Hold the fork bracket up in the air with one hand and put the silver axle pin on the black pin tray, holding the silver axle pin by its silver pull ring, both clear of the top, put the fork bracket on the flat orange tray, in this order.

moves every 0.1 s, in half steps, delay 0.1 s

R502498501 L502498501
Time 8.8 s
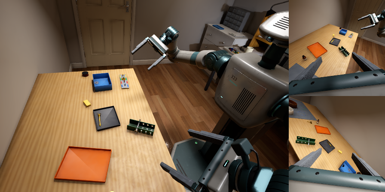C540 R504612459431548446427458554128e578638549 L534608317452557567567475570128e622630251

L502500509
L504502524498496499500
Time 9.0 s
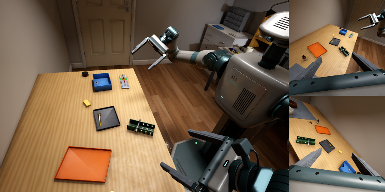C540 R504612459431548445427458554128e578638549 L534608317452557567567475570128e622630252

L503508550494492498500
L505512578492488498500
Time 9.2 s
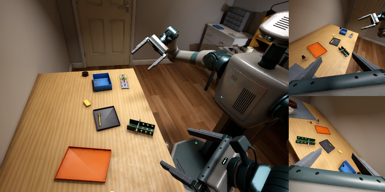C540 R504612459431548445427458554128e578638549 L535608319452558566566475571128e622630252

L505516599488486497500
L508520614488486497500
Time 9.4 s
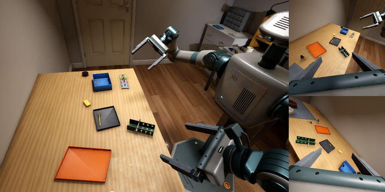C540 R504612459431548446427458554128e578638549 L535610329449561561562477575128e617629253

L506522619488484497500
L506526619489484495500
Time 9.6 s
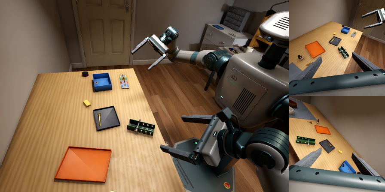C540 R504612459431548446427458554128e578638549 L535612339447564556558479579128e611628256

L505534617487482495500
L504546613487482495460
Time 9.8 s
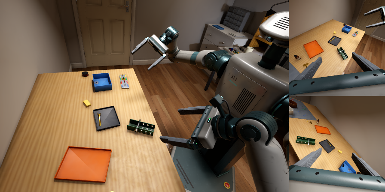C540 R504612459431548446427458554128e578638549 L535615350445567550553482583128e603626260

L502560606486482496460
L500572597486482496460
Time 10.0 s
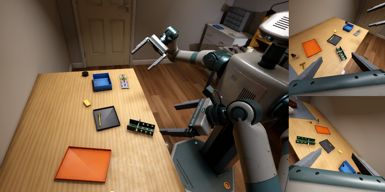C540 R504612459431548446427458554128e578638549 L535619357444569546549484585108e598625264

L496584586486482496485
L495596575487480495500
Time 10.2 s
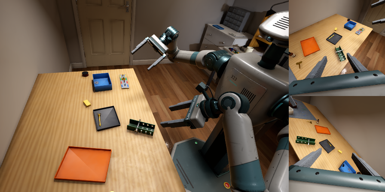C540 R504612459431548446427458554128e578638549 L534627368442572538543488589078e587627274

L492606564487482495500
L492612556487482495500
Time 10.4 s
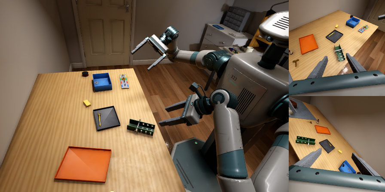C540 R504612459431548446427458554128e578638549 L534634372441574533539490592078e584629278

L492614547486482496500e471534557
L491612543486482496500e474526553
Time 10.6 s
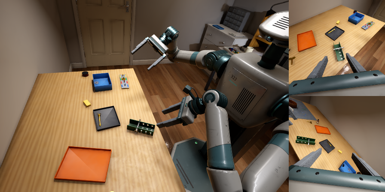C540 R504612459431548446427458554128e578638549 L533644377441576527534493594078e580634285

L492598537488486497500e478516544
L494578530491490496500e481508534
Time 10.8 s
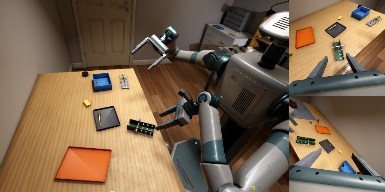C540 R504612459431548446427458554128e578638549 L532654381440578520528497596078e578636290

L497554520494492498500e486498523
L499532512e491496512
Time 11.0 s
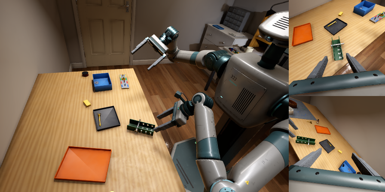C540 R504612459431548446427458554128e578638550 L531662384441579515525500597078e575637294

L500516506
hold
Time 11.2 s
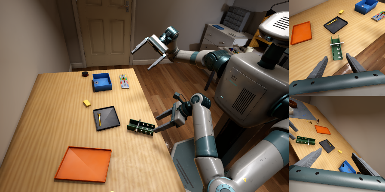C540 R504612459431548445427458554128e578638549 L531664385440579515524500597078e575637295

hold
hold
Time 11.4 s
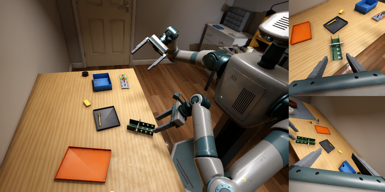C540 R504612459431548445427458554128e578638550 L530664385441579515524500597078e575637295

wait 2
L505498497
L505496497
hold
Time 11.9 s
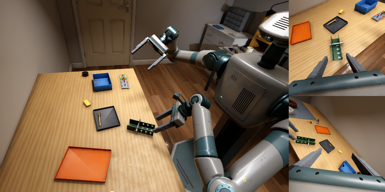C540 R504612459431548445427458554128e578638550 L531664385441579515524500597078e575637295

hold
hold
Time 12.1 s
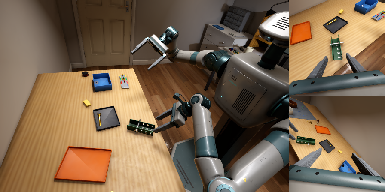C540 R504612459432548445427458554128e578638550 L531664385441579515524500597078e575637295

L493508502498498499500
L484522506
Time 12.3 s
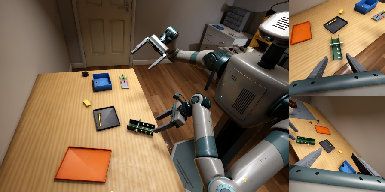C540 R504612459432548445427458554128e578638550 L531664385441579515524500597078e575637295

L471540509
L465552509
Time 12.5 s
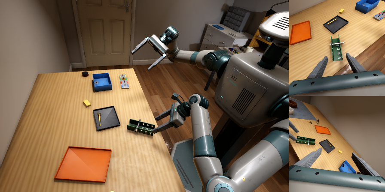C540 R504612459431548445427458554128e578638550 L528668386441580513523501597078e575638296

L469552508
L478546507
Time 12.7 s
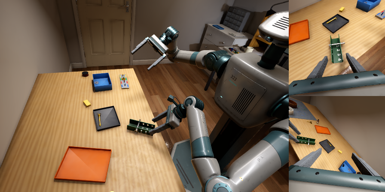C540 R504612459432548445427458554128e578638550 L525672387441580513523501597078e575640296

L487532503500500500500
L494520500
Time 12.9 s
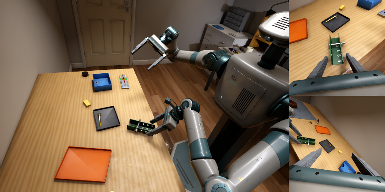C540 R504612459432548445427458554128e578638550 L523676387441580513523501597078e576642297

L498508499
hold
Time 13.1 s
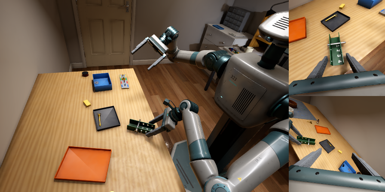C540 R504612459432548445427458554128e578638550 L523677387441580513523501597078e577643297

hold
hold
L502498499500500500460
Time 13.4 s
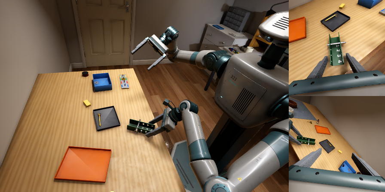C540 R504612459431548445427458554128e578638550 L522678387441580513523501597078e577644297

L502498499500500500460
L502498499500500500460
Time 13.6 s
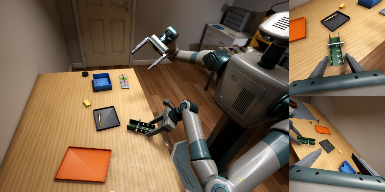C540 R504612459431548445427458554128e578638550 L522678387441580513523501597058e577644297

L502498499502500501460
L502498499500500500490
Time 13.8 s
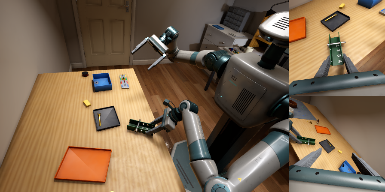C540 R504612459432548445427458554128e578638550 L522678387441580513523501597050e577644297

L502498499500500500490
R505500495500498500500 L502488501500500500490
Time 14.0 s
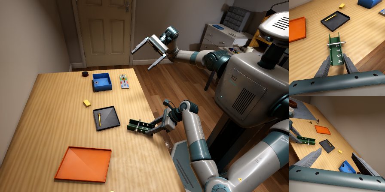C540 R504612459432548445427458554128e578638550 L523678387441580514523500597050e577644297

R507504487502492499500 L502472501
R512514476503482497500 L502448499499504504500
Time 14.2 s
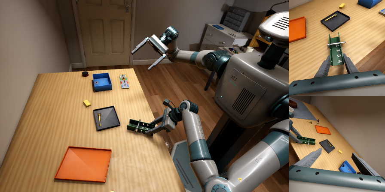C540 R504612459432548445427458554128e578638550 L523677387442580514523500597050e577644297

R516522463503472495500 L505430495496514507500
R521532452506464493500 L508428494495524511500
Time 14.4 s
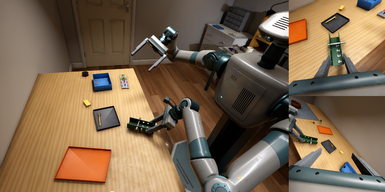C540 R505613457436550442423459549128e578638550 L523673387441580514525501597050e576642297

R523536444506458493500 L508446492492534514500
R525538442506456491500 L511466490492538516500e519466449
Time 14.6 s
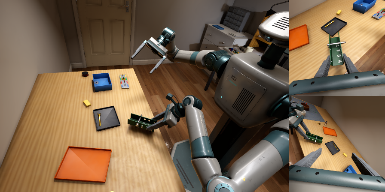C540 R507617451446553434416460536128e577637550 L523665387440578519535505594050e575636293

R525538442506454491500 L511476488489542518500e525468442
R525536444506454491500 L511478488489542518500e529472443
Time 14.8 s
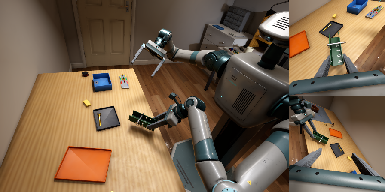C540 R508620447455555430412461527128e576636550 L524664386439576522543508590050e576634291

R527536445506454491500 L513480491489542518500e531474444
R526532447506458491500 L513480491491540518500
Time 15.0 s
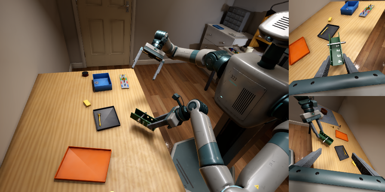C540 R510624442466558425408463513128e574632550 L525662385438573528554514583050e579632286

R525528451506460493500 L513482491492538516500
R522522456506464493460 L511484490492534516500
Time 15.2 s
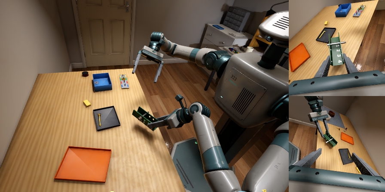C540 R513627436481560423406466497128e570624551 L526661384438571535565521573050e583628279

R520518462503468495460e458464487 L510484492492530514500
R517514467503472495460e447516466 L510486494493528513500
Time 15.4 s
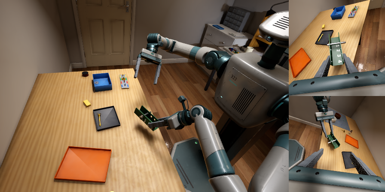C540 R514629433490562422406468487087e566618550 L526660384439569539571526566050e585627276

R517512467503474495460e442556452 L510486494495526511500
R518512463506470493460 L510486494493528511500
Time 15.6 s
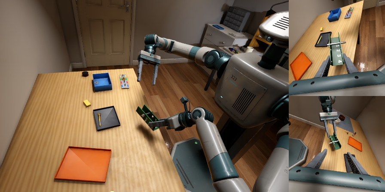C540 R516631430497563422407470479053e562622547 L527659383440568542575529559050e587625273

R520512454506464493485 L511486490492534514500
R524512446506458491500 L513484489492538516500
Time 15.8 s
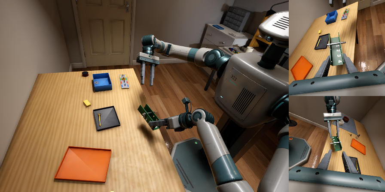C540 R517632428504564423408471472037e559625544 L528658383441567545578532554050e588624272

R525510442506456491500 L516482488491542518500e533456461
R527506443508454492500e412528403 L516480488491542518500
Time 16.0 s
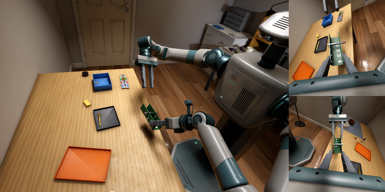C540 R519633422519565426414475456038e547632532 L529656382445565552583539540050e592619267

R527502443508454492500e416518400 L517480490489542518500
R525500444508456494500 L517480490489542518500
